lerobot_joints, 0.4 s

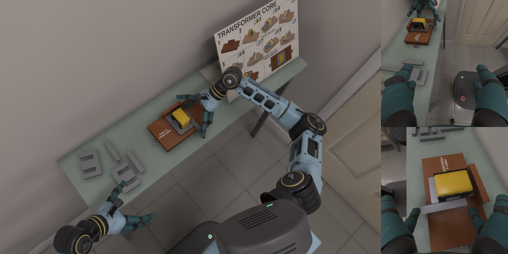R joints 40 61 -36 94 -78 78 -150, 501 -245 50, 11 63 -77, 98 -18 0, 112, tips 19 -92 115, 19 92 115, -19 58 133, -19 -58 132. L joints 41 80 -39 136 -64 55 -130, 352 111 139, 7 -76 -64, -100 -9 0, 112, tips 19 66 131, 19 -66 131, -19 -66 131, -19 66 131. Torso joints 594. Base. Camera 141 153 1075, 29 -32 -90, -64 -77 7
{"right_j1.pos": 39.5, "right_j2.pos": 60.6, "right_j3.pos": -35.5, "right_j4.pos": 94.5, "right_j5.pos": -77.8, "right_j6.pos": 77.9, "right_j7.pos": -150.0, "right_grip.pos": 100, "right_thumb_x.pos": 18.6, "right_thumb_y.pos": -92.1, "right_thumb_z.pos": 115.2, "right_index_x.pos": 18.6, "right_index_y.pos": 92.0, "right_index_z.pos": 115.0, "right_middle_x.pos": -18.6, "right_middle_y.pos": 57.6, "right_middle_z.pos": 132.5, "right_ring_x.pos": -18.6, "right_ring_y.pos": -58.3, "right_ring_z.pos": 132.5, "left_j1.pos": 40.7, "left_j2.pos": 80.0, "left_j3.pos": -39.3, "left_j4.pos": 136.5, "left_j5.pos": -64.2, "left_j6.pos": 55.2, "left_j7.pos": -130.1, "left_grip.pos": 100, "left_thumb_x.pos": 18.6, "left_thumb_y.pos": 66.5, "left_thumb_z.pos": 130.8, "left_index_x.pos": 18.6, "left_index_y.pos": -66.0, "left_index_z.pos": 131.0, "left_middle_x.pos": -18.6, "left_middle_y.pos": -66.4, "left_middle_z.pos": 130.9, "left_ring_x.pos": -18.6, "left_ring_y.pos": 66.0, "left_ring_z.pos": 131.2, "t1.pos": 594.5, "forward.pos": 0.0, "left.pos": 0.0, "turn_left.pos": 0.0}

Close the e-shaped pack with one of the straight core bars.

{"right_j1.pos": 40.0, "right_j2.pos": 60.1, "right_j3.pos": -35.6, "right_j4.pos": 93.6, "right_j5.pos": -79.0, "right_j6.pos": 76.5, "right_j7.pos": -147.7, "right_grip.pos": 99, "right_thumb_x.pos": 18.6, "right_thumb_y.pos": -92.2, "right_thumb_z.pos": 115.2, "right_index_x.pos": 18.6, "right_index_y.pos": 92.1, "right_index_z.pos": 115.0, "right_middle_x.pos": -18.6, "right_middle_y.pos": 58.2, "right_middle_z.pos": 131.6, "right_ring_x.pos": -18.6, "right_ring_y.pos": -58.3, "right_ring_z.pos": 131.5, "left_j1.pos": 40.7, "left_j2.pos": 79.9, "left_j3.pos": -39.4, "left_j4.pos": 136.4, "left_j5.pos": -64.3, "left_j6.pos": 55.2, "left_j7.pos": -130.0, "left_grip.pos": 100, "left_thumb_x.pos": 18.6, "left_thumb_y.pos": 66.3, "left_thumb_z.pos": 130.9, "left_index_x.pos": 18.6, "left_index_y.pos": -65.9, "left_index_z.pos": 130.5, "left_middle_x.pos": -18.6, "left_middle_y.pos": -66.4, "left_middle_z.pos": 131.0, "left_ring_x.pos": -18.6, "left_ring_y.pos": 66.5, "left_ring_z.pos": 131.4, "t1.pos": 594.5, "forward.pos": 0.0, "left.pos": 0.1, "turn_left.pos": 0.0}
